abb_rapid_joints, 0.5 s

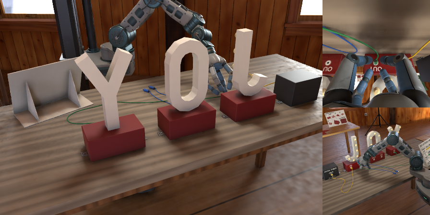R joints 71 -42 37 95 32 11 -14, 502 -571 69, 17 -69 -71, 81 -32 50, 35, tips 0 -27 157, 27 0 158, 0 27 157, -27 0 157. Torso joints 535. Base. Camera 58 -1667 599, 14 87 -47, 98 -17 -3
MoveAbsJ [71.1,-42.2,37.3,95.3,31.9,11.4,-14.5], vmax, fine, tool0;
g_MoveTo 34.7;
Set_thumb [0.0,-26.8,157.4];
Set_index [26.7,0.0,157.6];
Set_middle [0.0,26.8,157.1];
Set_ring [-26.5,0.0,157.3];
Set_torso [535.4];
Set_base [0.0,0.0,0.0];

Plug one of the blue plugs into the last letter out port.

MoveAbsJ [70.3,-44.0,29.4,99.2,34.1,15.8,-15.3], vmax, fine, tool0;
g_MoveTo 35.0;
Set_thumb [0.0,-26.5,157.4];
Set_index [26.6,0.0,157.6];
Set_middle [0.0,26.7,157.0];
Set_ring [-26.4,0.0,157.3];
